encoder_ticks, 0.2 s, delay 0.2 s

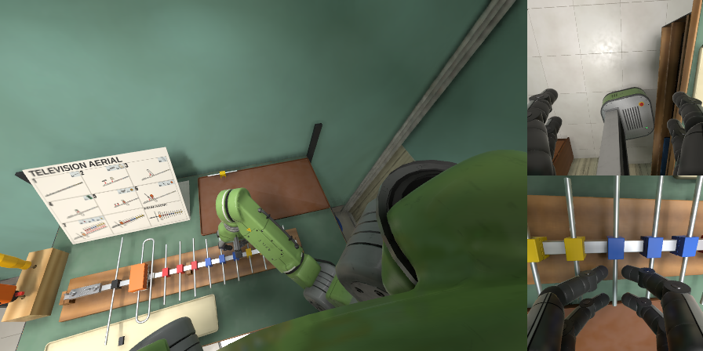R joints -28 -22 30 110 122 153 67, 334 -30 68, 2 13 -99, 18 98 13, 14, tips 19 -15 147, 18 15 146, -18 15 146, -18 -15 146. L joints 100 -29 73 75 74 -164 138, 19 541 134, 0 0 -100, 96 -28 0, 126, tips 18 74 147, 18 -74 147, -18 -74 147, -18 74 147. Torso joints 791. Base. Head -25 55. Camera 96 -29 767, 52 -24 -82, -42 -91 0
1725,1803,2393,3305,3439,3788,2815,14,19,-15,147,18,15,146,-18,15,146,-18,-15,146,3188,1721,2873,2896,2894,182,3616,126,18,74,147,18,-74,147,-18,-74,147,-18,74,147,791,0,0,2048,1764,2675

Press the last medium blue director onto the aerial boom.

1725,1794,2419,3297,3417,3815,2794,15,19,-15,147,18,15,146,-18,16,146,-18,-15,147,3188,1721,2873,2896,2894,182,3616,126,18,74,147,18,-74,147,-18,-74,147,-18,74,147,791,0,0,2048,1764,2674
